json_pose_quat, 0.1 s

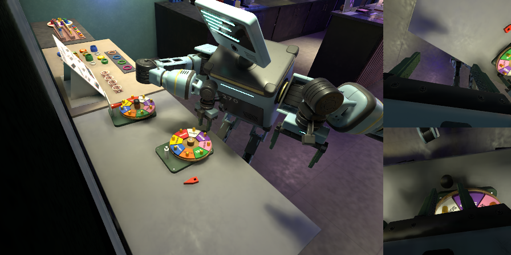R 310 -76 59, 0 -1 -100, 21 98 -1, 44. L 457 328 265, 0 0 -100, 0 -100 0, 110. Base. Camera 1009 329 740, -62 -43 -65, -60 80 5
{"right": {"position": [0.310, -0.076, 0.059], "rotation": [0.002, 0.106, 0.994, -0.005], "gripper": 0.044}, "left": {"position": [0.457, 0.328, 0.265], "rotation": [0.000, -1.000, 0.000, 0.000], "gripper": 0.110}, "base": [0.000, 0.000, 0.000]}

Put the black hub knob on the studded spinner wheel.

{"right": {"position": [0.309, -0.075, 0.046], "rotation": [0.000, 0.106, 0.994, 0.000]}, "left": {"position": [0.457, 0.329, 0.265]}}
